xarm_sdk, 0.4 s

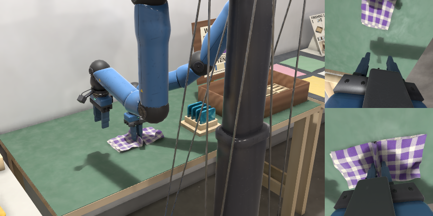R 451 50 814, 0 0 -100, -4 -100 0, 17. L 404 238 967, 9 0 -100, -100 0 -9, 50. Base. Camera -880 863 1678, 74 -53 -42, -59 -81 -1
right.set_servo_cartesian([450.5, 50.2, 813.5, -180.0, -0.2, -2.5])
right.set_gripper_position(156)
left.set_servo_cartesian([403.9, 238.2, 967.3, -174.9, 0.0, -90.0])
left.set_gripper_position(451)
base.move(0.0, 0.0, 0.0)

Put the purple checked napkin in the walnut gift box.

right.set_servo_cartesian([449.5, 45.7, 811.4, -179.9, -0.3, -2.6])
right.set_gripper_position(72)
left.set_servo_cartesian([404.3, 238.0, 967.4, -174.9, 0.0, -90.0])
base.move(0.0, -0.1, 0.0)
